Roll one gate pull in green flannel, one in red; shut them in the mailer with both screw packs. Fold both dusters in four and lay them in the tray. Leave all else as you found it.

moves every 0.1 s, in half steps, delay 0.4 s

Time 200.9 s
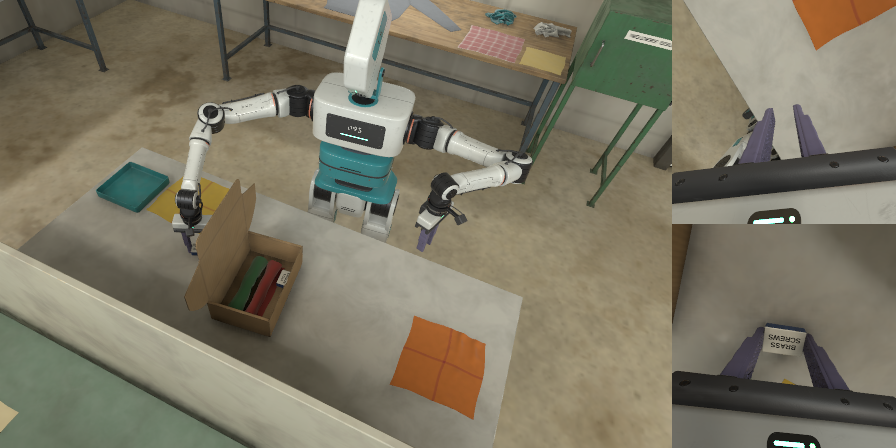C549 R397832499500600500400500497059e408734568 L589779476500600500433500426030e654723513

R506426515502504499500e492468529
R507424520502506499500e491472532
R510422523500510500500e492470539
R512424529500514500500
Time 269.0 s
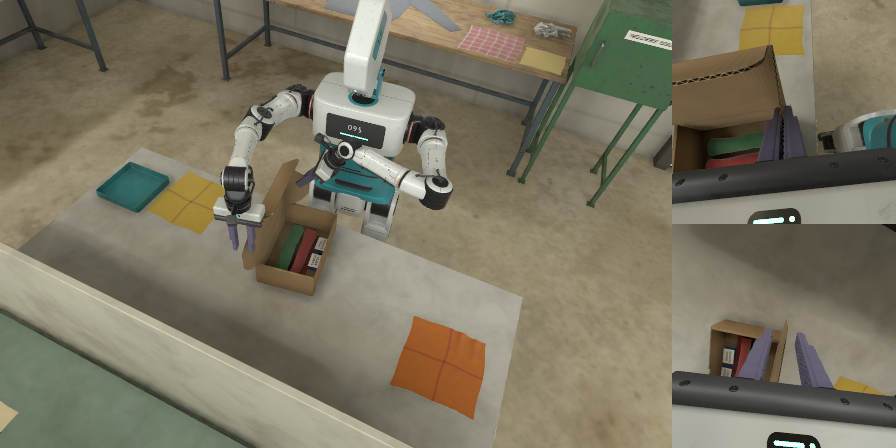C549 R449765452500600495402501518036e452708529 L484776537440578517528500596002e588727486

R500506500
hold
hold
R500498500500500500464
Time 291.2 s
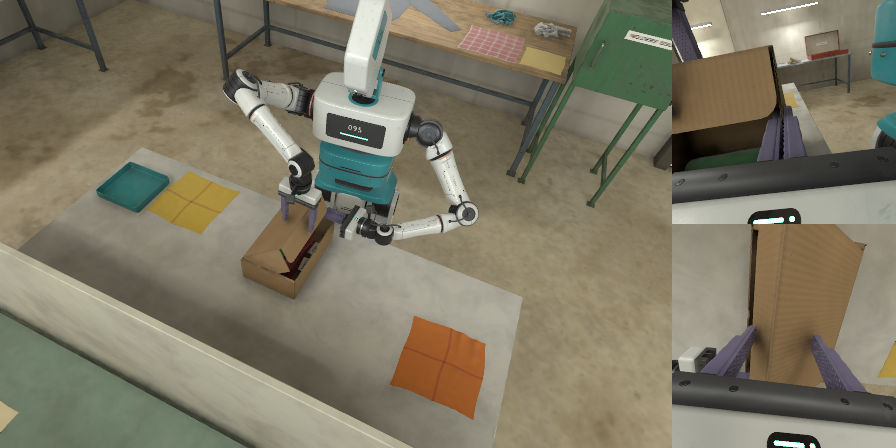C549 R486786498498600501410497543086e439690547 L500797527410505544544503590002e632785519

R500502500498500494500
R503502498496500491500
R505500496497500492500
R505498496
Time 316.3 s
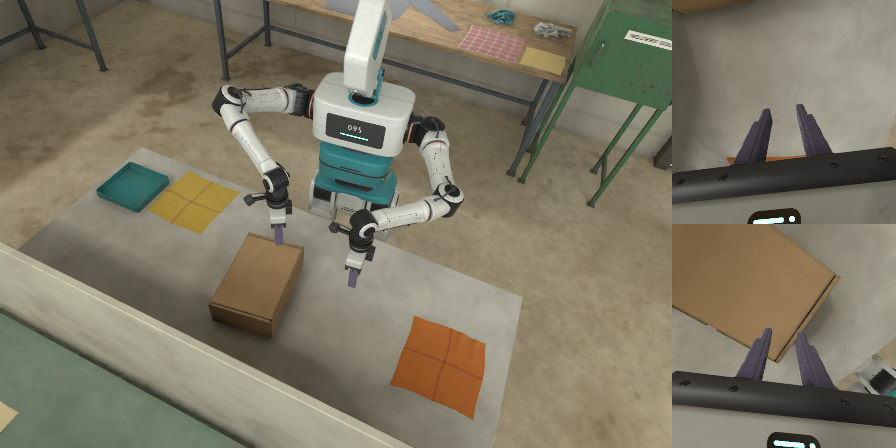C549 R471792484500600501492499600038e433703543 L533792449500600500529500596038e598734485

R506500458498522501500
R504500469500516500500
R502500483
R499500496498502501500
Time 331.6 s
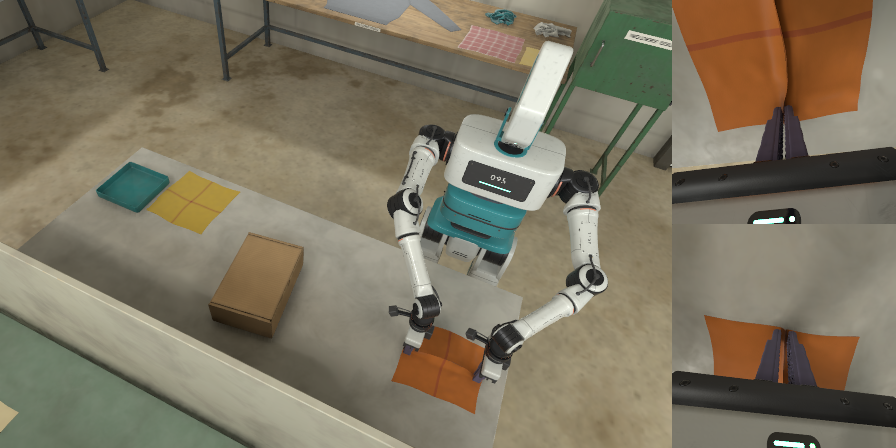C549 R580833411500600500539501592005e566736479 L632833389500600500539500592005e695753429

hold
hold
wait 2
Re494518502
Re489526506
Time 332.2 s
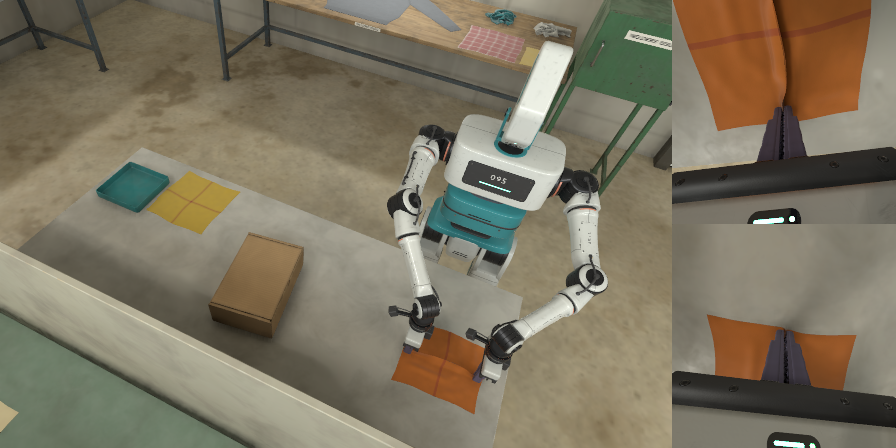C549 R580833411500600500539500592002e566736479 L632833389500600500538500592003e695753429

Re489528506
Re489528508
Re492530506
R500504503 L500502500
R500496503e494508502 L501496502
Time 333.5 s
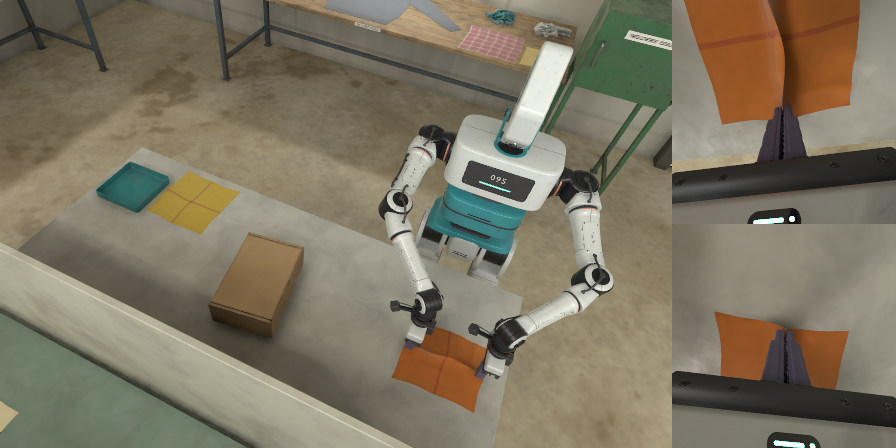C549 R580827412500600499539501592002e560741482 L633827391500600500539500592002e697750428

R508462517 L508460517
R507462520 L509462518
R508462521 L507464520
R510464523 L510466523
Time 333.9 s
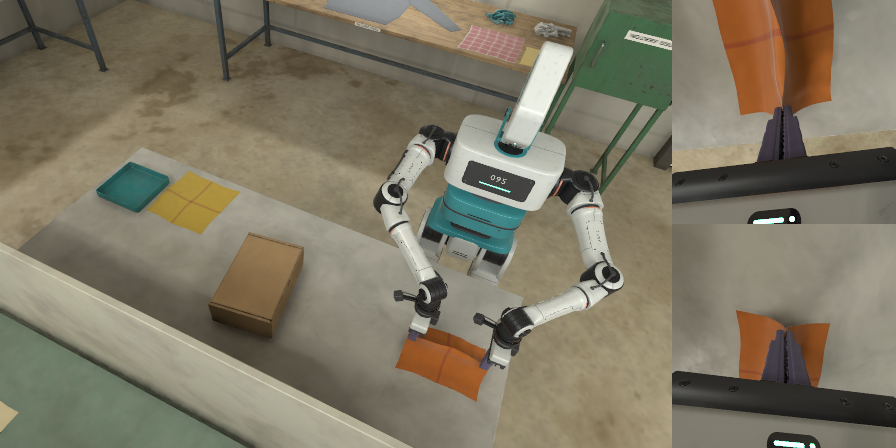C549 R582818415500600499539501592002e555735484 L634818394500600499538501592002e701747427

R509468526 L511466524
R512468529 L512466529
R514474532 L513474533
R515484534500498500500 L514486535500500500500
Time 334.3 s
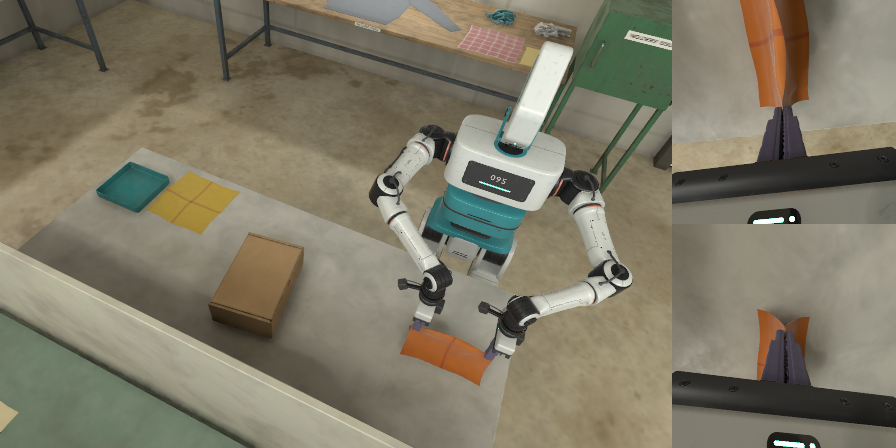C549 R584809420500600499539501592002e551730486 L636809398500600500538500592002e705743426

R514498535498500501500 L515498534498500501500
R514508535497500502500 L515508536497500502500
R515514536496500501500 L515514536496500501500
R515516536496500501500 L515516536496500501500
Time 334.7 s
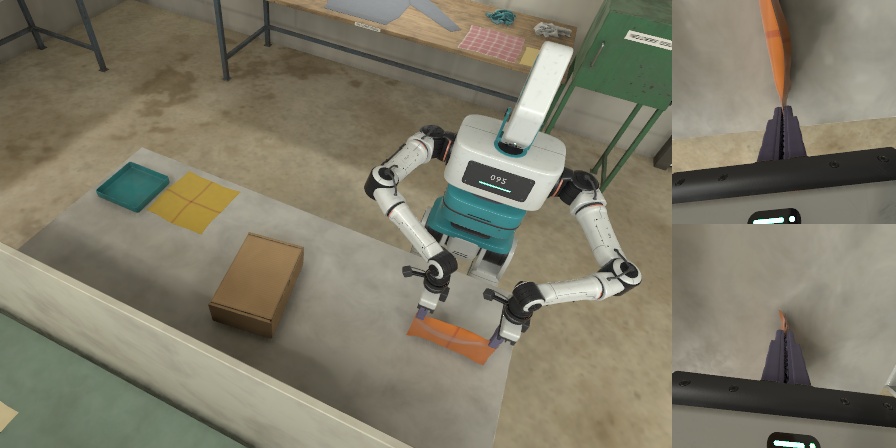C549 R587803427500600499538501592002e546725490 L639803405500600499539501592002e711741426

R515518536494500502500 L515518536494500502500
R515518534492500503500 L515520534492500503500
R514520532492500503500 L514520532492500503500
R514522532492500503500 L513520533494500505500
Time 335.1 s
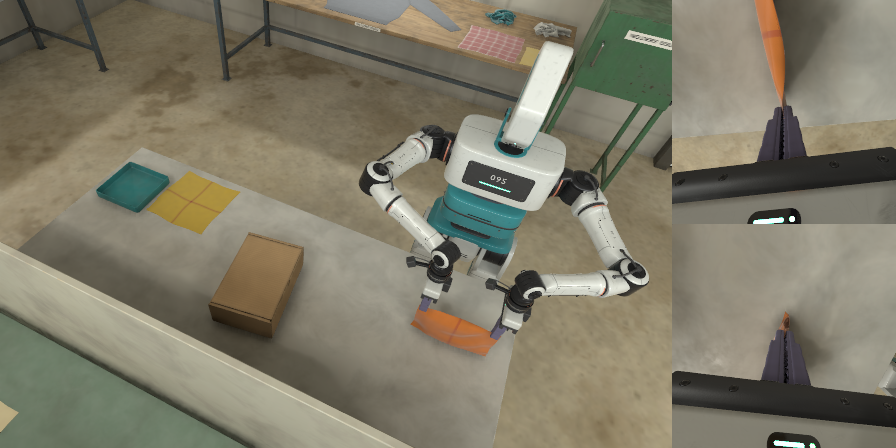C549 R590805435498600496538505592002e542724494 L642805413498600495539505592002e718742427

R515524534492498503500e487536510 L513522530494500505500
R515522529492498503500e482602516 L512522529492500503500e515508506
R509522526492500503500e489646526 L511522527492500503500e515512506
R507524525492502503500e501644532 L511524527492500503500
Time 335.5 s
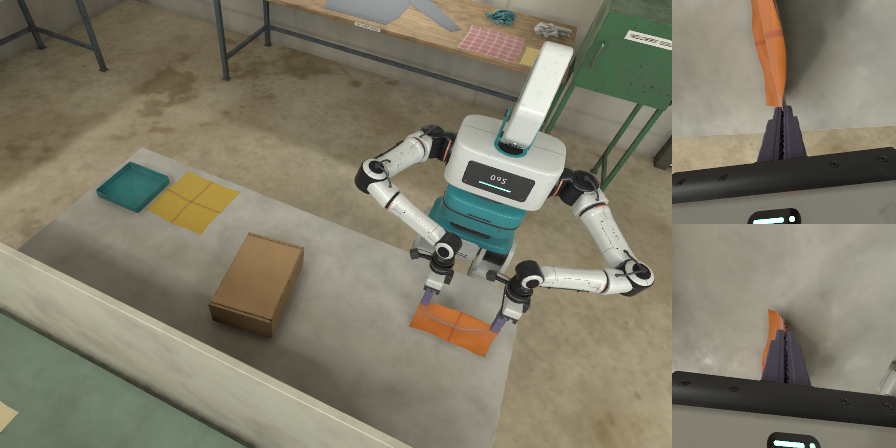C549 R593809441496599490538511592002e540724495 L645809420496599490538511592002e722744428

R508526527491502504500e511620532 L513526528492500503500
R511528527489500506500e516596531 L513526528490500503500
R511530527489500506500e519582531 L512528529490500503500
R511528527491500504500e519570531 L511528527491500504500
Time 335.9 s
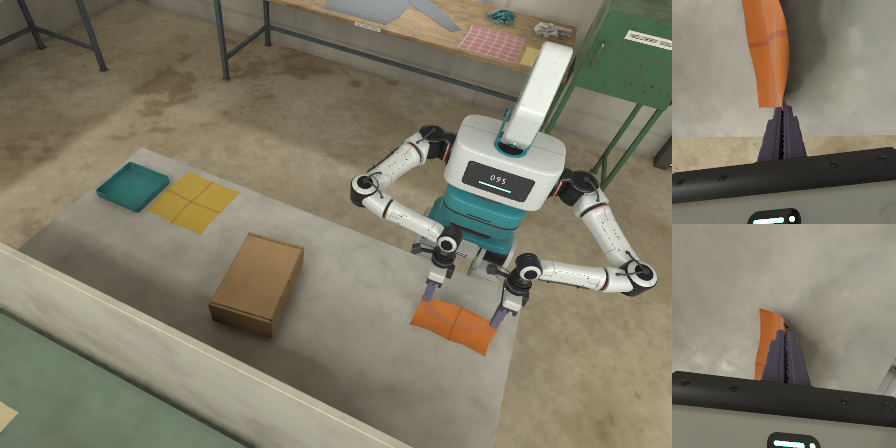C549 R596814448494599484537517591002e537743499 L647814426493599484538517591002e727747430

R511528527491500504500e519560531 L512528526491500504500
R511530527491500504500e517550530 L512528526492500503500
R512530526492500503500e516546531 L509530526494500502500
R509528526495500504500e515540529 L508528524494500502500
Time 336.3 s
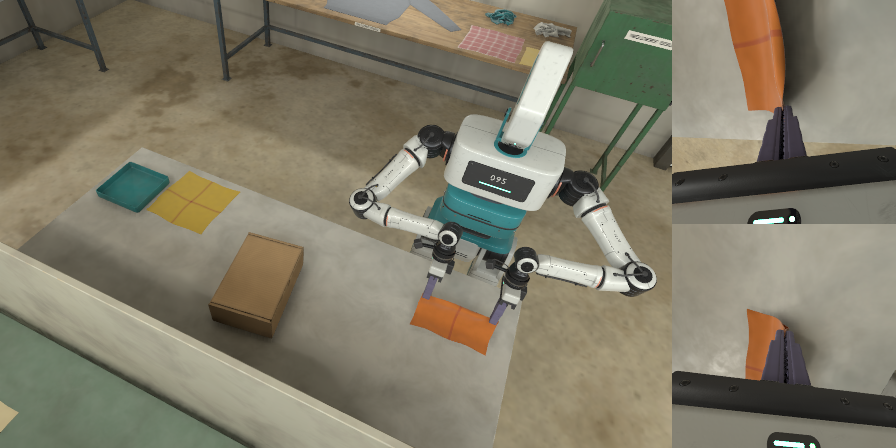C549 R598820454491597477537525590002e540765506 L650820432491597477537525589002e729750432

R508526521495500504500e512532526 L508526521494500502500
R508520517495500504500e508524521 L508520517495500504500
R506514511496500501500e505516514 L504514512497500502500
Re500508507
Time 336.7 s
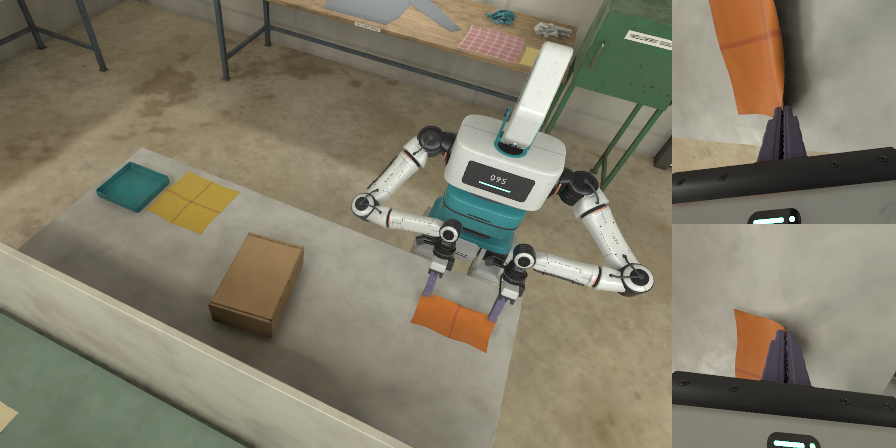C549 R600826459489595471536531588002e543777513 L652826438488595472537531588002e731755433

R500504503 L501502502
R500500500
hold
hold
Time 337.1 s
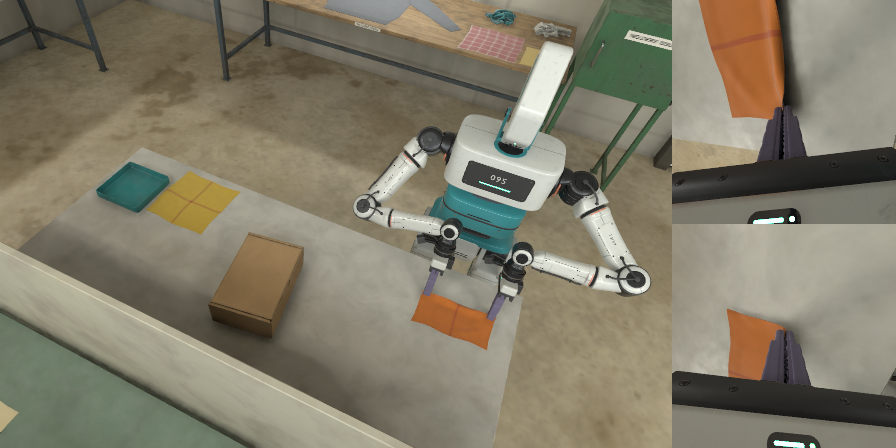C549 R601830463487594468536534587002e545783518 L654830441487594468536534587002e732758435

hold
R501500502500500500526 L501500502500500500526
R502500506 L504500505
R503500510502500499500 L504500509502500499500
R504500512504500499500 L504498512503500498500
R506496515506500498500 L504496515506500498500
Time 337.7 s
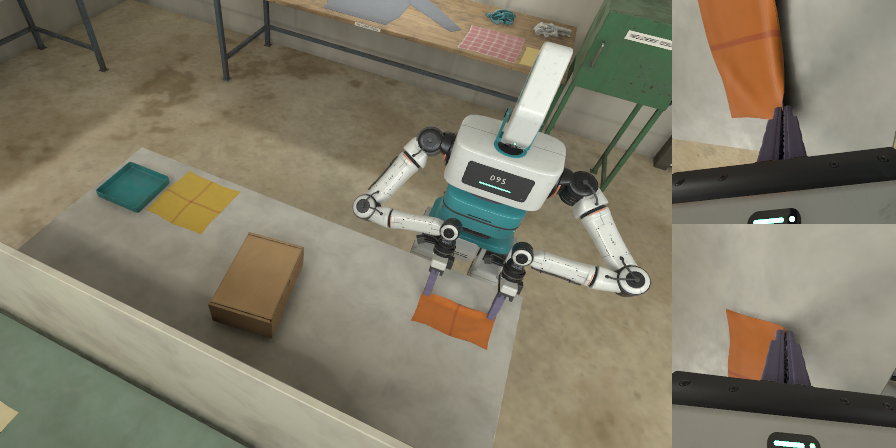C549 R602830463487594468536534587002e545783518 L654830441487594469536534587002e732758435

R508490517508500497500 L506492515508500497500
R507480512509500496500 L507480512509500496500
R504474509512500496500 L504474509512500496500
R501482504 L501482504
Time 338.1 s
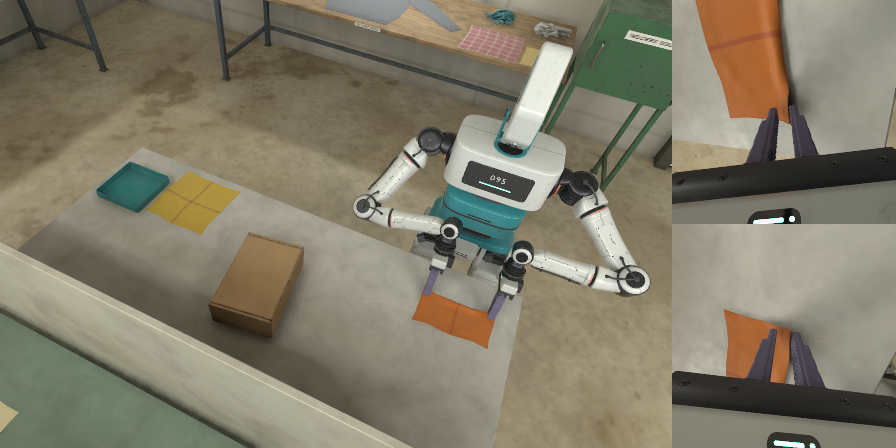C549 R603830465488595471536531588028e546784518 L655829444488595471537531588028e732758435

hold
R500500500
L500500500
hold
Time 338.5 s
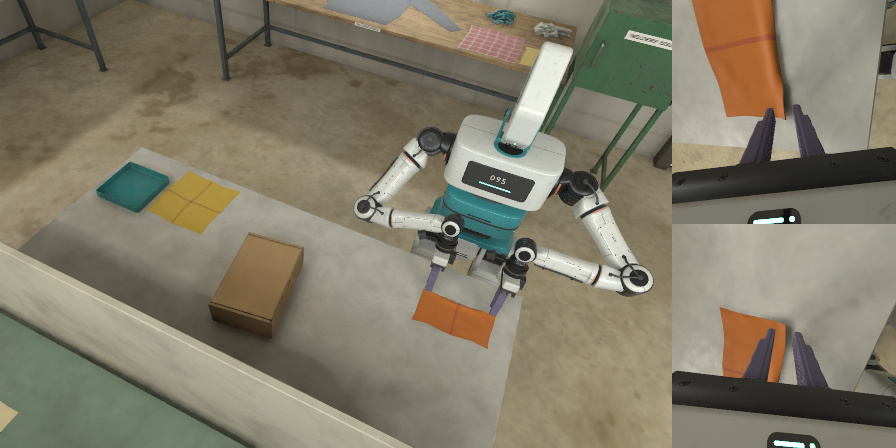C549 R603825468491597477537525590028e547783516 L656825446490597478537524590028e732756434

hold
R497496490502494499514 L498496501502506499514
R495492476504488499500 L496490501504512495500
R491486464507480500500 L494486502505520494500
R492480456509474498500 L492482503506528495500
R491478449510468497500 L491478504508532494500
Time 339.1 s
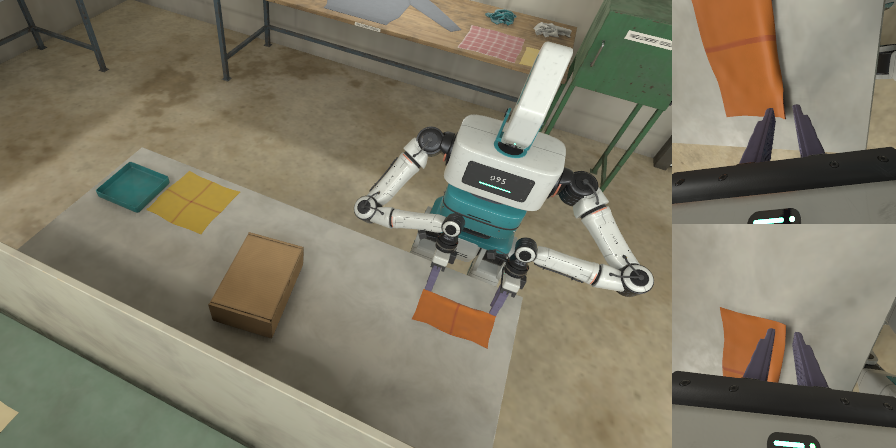C549 R603825468490597477537525590028e547783516 L656825446490597478537524590028e732756434

R492478446510466497500 L488478504508534491500
R494480449510466497500 L485480504508536491500
R498482454510466497500e503462465 L485484506507536492500
R500486457510466497500e501456464 L486488508507534492500
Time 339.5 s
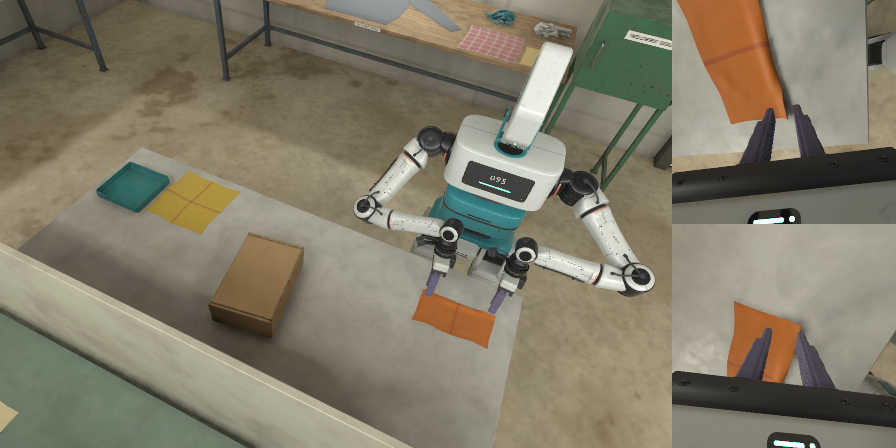C549 R602822459495598482521519596042e545777510 L654822446491598483554519582028e731752432

R502490463509466498500e505462466 L485490506507534492500
R504494469507466500500 L484494505505534494500
R508496474504464499500 L482498506504536495500
R510500477503464500500 L482500506502536496500
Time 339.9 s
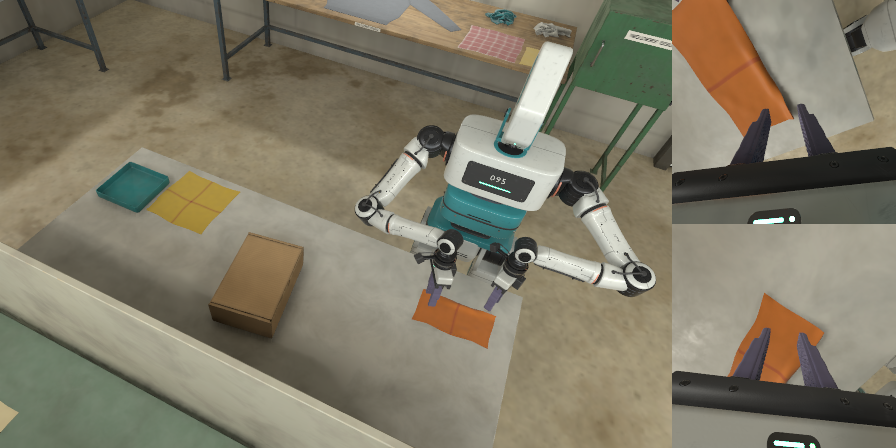C549 R601818448501600490496510599042e546768502 L651817448494599491575511566042e726748430

R512500476502464499500 L479500506500536497500
R513502475502464499500 L478502507499536498500
R516502475503464500500 L478502507499536498500
R520502477501464502500 L475502507499536498500
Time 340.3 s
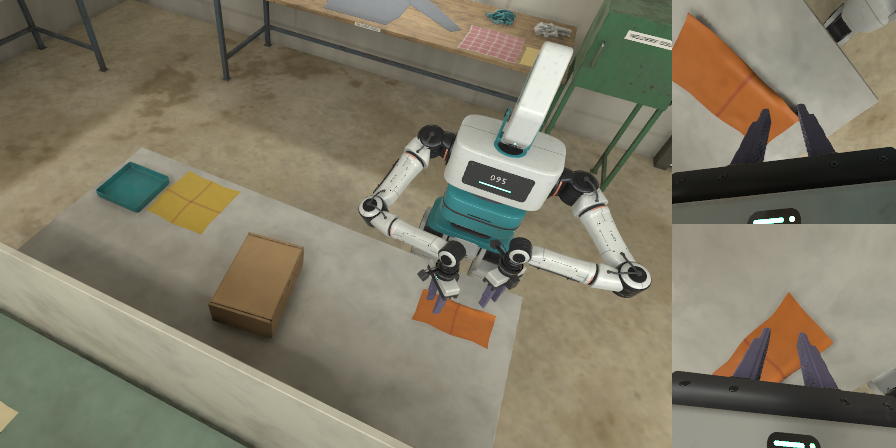C549 R602817442503600496473505596042e548765497 L648816449497600495588505547042e722747429

R520500477500464500500 L475502507499534498500
R522502479502462499500 L473502508499534498500
R524504479503462500500 L472502509499536498500
R527504479501464502500 L472504509499536498500
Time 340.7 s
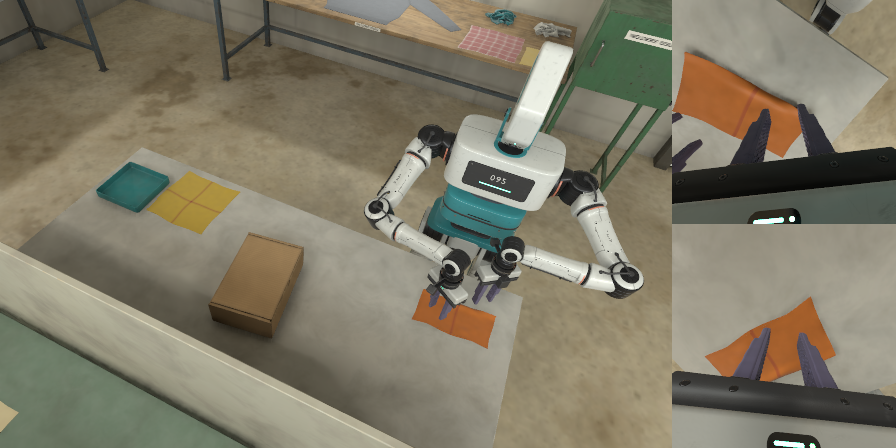C549 R605817437504600499447502585042e553762492 L643817450498600496598503521042e716747428

R528504481500464500500 L472506509499536498500
R528506484502466499500 L472506509499534498500
R526506485502470499500 L472506509499530498500
R523504490500476500500 L478506507499522498500
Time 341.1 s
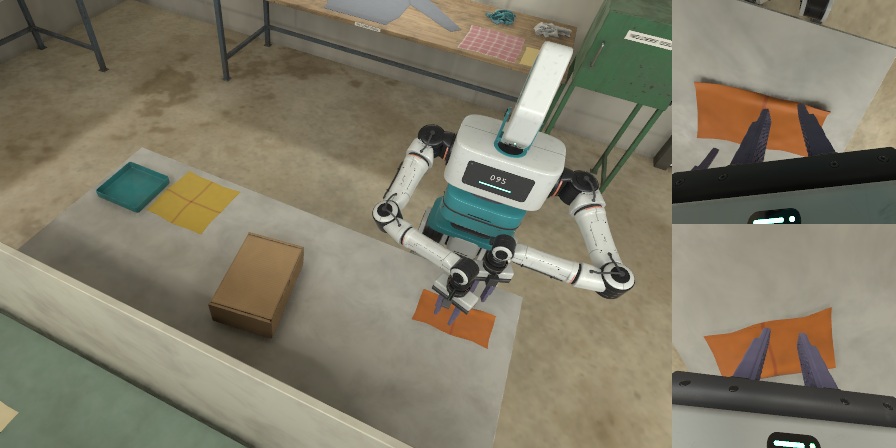C549 R610817432503600502425501567042e559759487 L637817452498600496600502494042e709747427

R516504495500484500500 L485504504500516500500
R508502497500492500500
L498500501500502500500
hold
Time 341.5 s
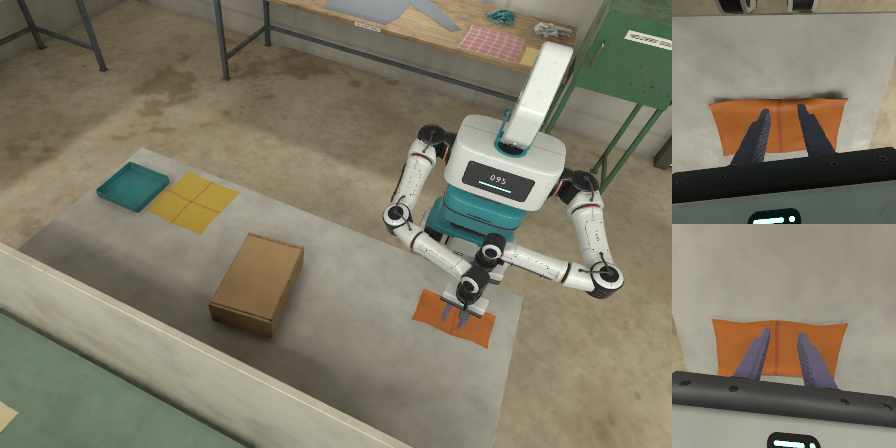C549 R616819429503600505411500546042e566757483 L631819454498600496595500469042e701747427

R500500500
R500502500
R500508500 L499506498
R500516503 L499516498500502500500
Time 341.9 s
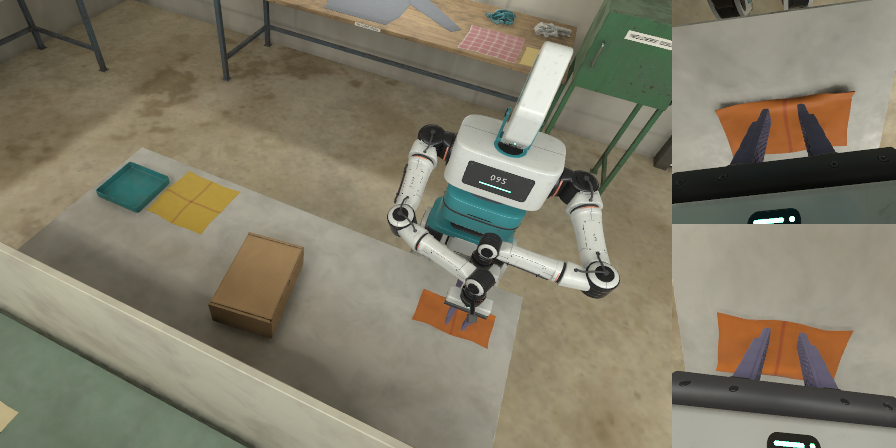C549 R618819428502600505408500538042e568757482 L629819454498600496592500462042e699747427

R500524503500502500500 L498526497
R498532501 L496532495500502500500
R497536502498502501500 L499536496500502500500
R500534503498502501500 L499534496500502500500
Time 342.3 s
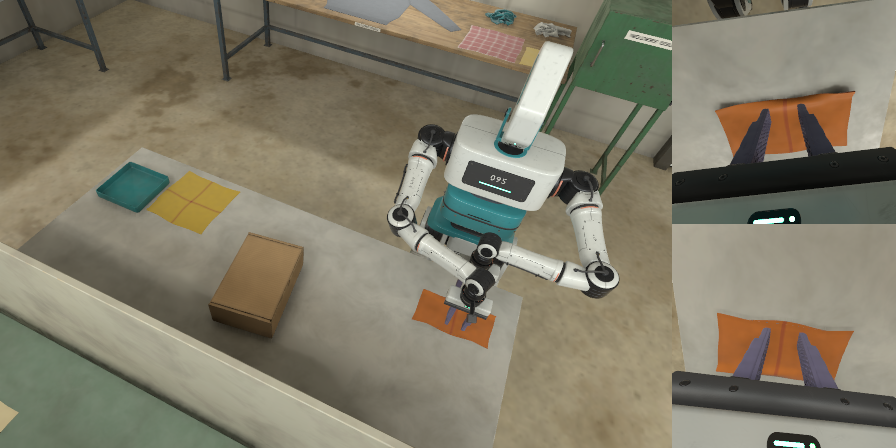C549 R618820428502600505408500538042e568757482 L629820454499600495592500462042e699747427

R500526503 L499526496500502500500
R500520500500502500500 L499520498
R500518500 L499518498
R500516500 L499516498
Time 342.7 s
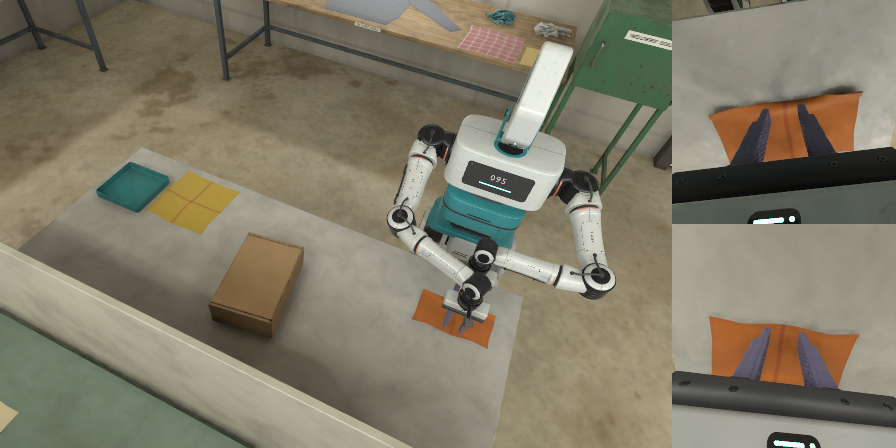C549 R618826428502600504408500540042e568760483 L629826454499600496592499460042e699750428

R498512501 L500512500
R500510500 L501508502
L501506502
hold
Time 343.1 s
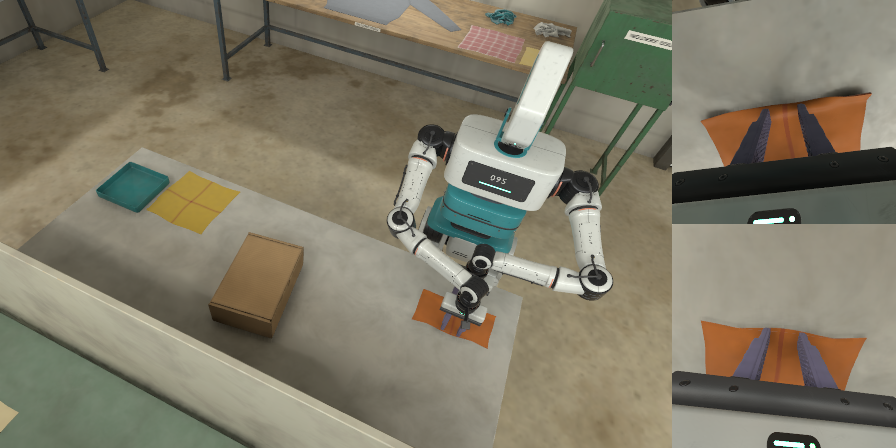C549 R618832429502600504409500541042e569762484 L629832453499600496591499459042e698753428

hold
R500508500500500500492 L500506500502500499492
hold
hold
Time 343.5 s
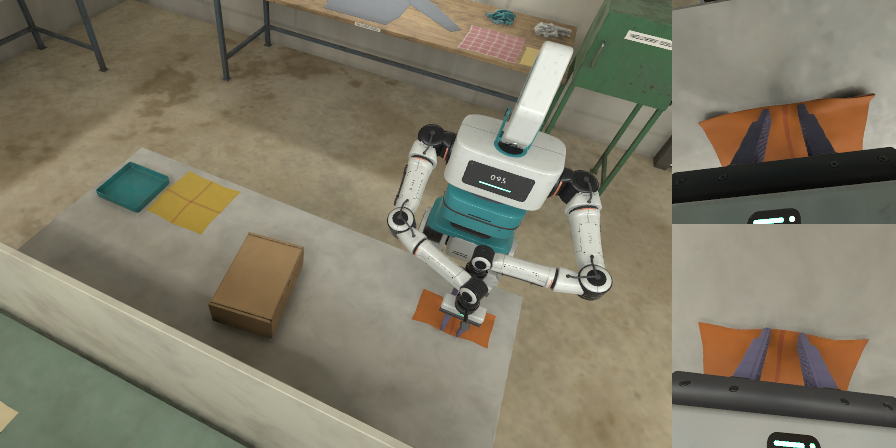C549 R618832429502600504409500541042e569762484 L628833453498600496591500459042e698753429

L501506502500500500500
R498508501500500500492
hold
R498508501502500499492
hold
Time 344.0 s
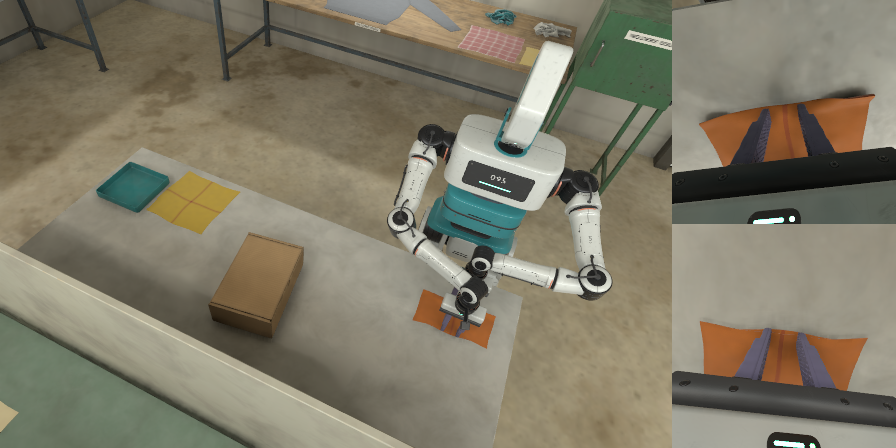C549 R618832429502600504409500541035e569763484 L628833453498600496591500459042e699753428

R498508501500500500492
L503506500500500500492
R498508501500500500495
L502506499502500499492
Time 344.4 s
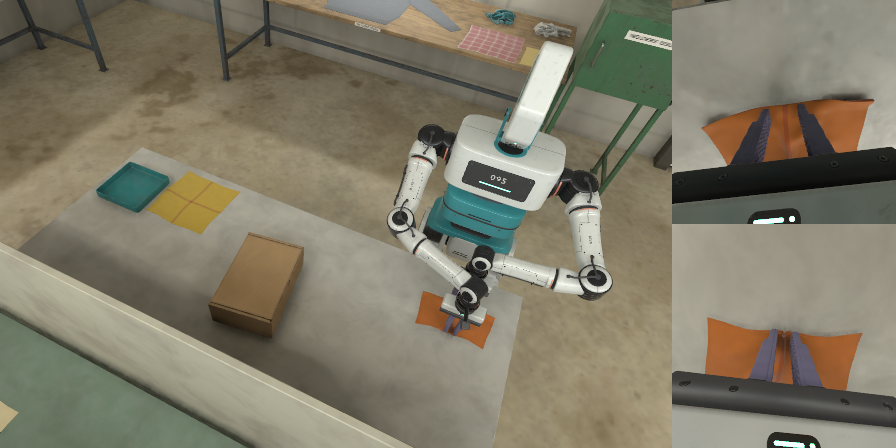C549 R618832429502600504409500541019e569763484 L628833453498600496591500459040e699753428

R498508501503500500497
L500506500500500500492
hold
L501506502500500500495
